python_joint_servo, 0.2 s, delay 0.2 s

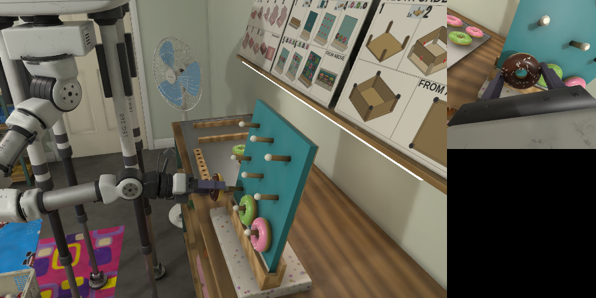R joints 37 62 -108 128 -127 17 -36, 493 420 946, -7 97 -22, 76 19 62, 74. Torso joints 689. Base. Camera 1241 321 1430, -89 15 -44, 17 98 -2
arm.servo_j([0.637, 1.074, -1.892, 2.235, -2.213, 0.302, -0.632])
arm.gripper.move(0.074)
torso.move(0.689)
base.move(0.000, 0.000, 0.000)

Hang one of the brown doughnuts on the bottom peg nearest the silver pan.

arm.servo_j([0.532, 1.005, -1.842, 2.156, -2.241, 0.332, -0.628])
arm.gripper.move(0.073)
